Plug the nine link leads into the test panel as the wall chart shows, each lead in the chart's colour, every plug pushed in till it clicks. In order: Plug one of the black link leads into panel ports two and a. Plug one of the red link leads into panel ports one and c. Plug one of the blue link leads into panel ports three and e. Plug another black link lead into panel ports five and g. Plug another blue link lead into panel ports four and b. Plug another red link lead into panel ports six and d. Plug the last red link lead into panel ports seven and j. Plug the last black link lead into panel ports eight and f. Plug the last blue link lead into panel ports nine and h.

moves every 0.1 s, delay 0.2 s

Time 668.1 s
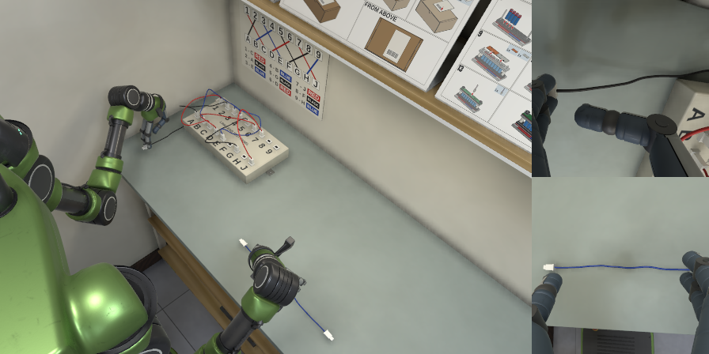C549 R511771407528586544571512430122t500430646i512569647m488569647e455782333 L411790551510599511567485573029t500473616i512428646m488427646e380771455

L478499468500501500500
L481499464500502500500
L488499464500503500500
L494499464499503500500
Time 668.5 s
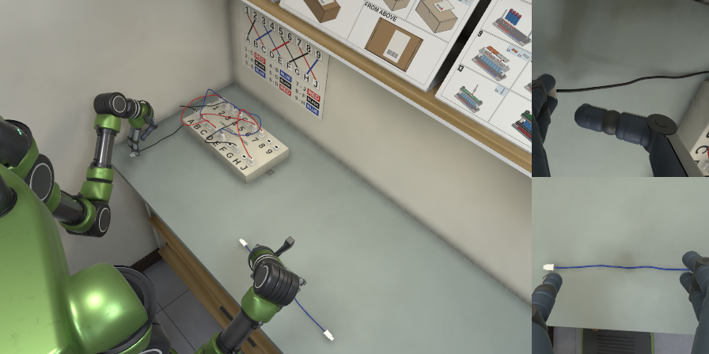C549 R511771407528586544571512430122t500430646i512569647m488569647e455782333 L402789541510599511567485573029t500473616i512428646m488427646e377775447

L502499465499504500500
L509500464499505501500
L516500463500506500500
L520500462500507500500
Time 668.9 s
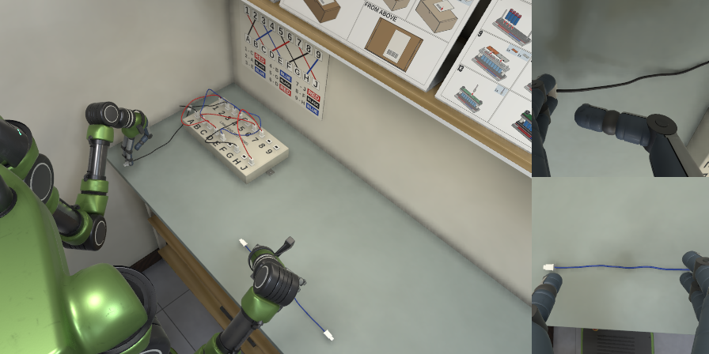C549 R511771407528586544571512430122t500430646i512569647m488569647e455782333 L401789530510599510570486570029t500473616i512428646m488427646e375778438

L523499462500508500500
L525499464500508500500
L527499466500509500500
L528499467499509500500
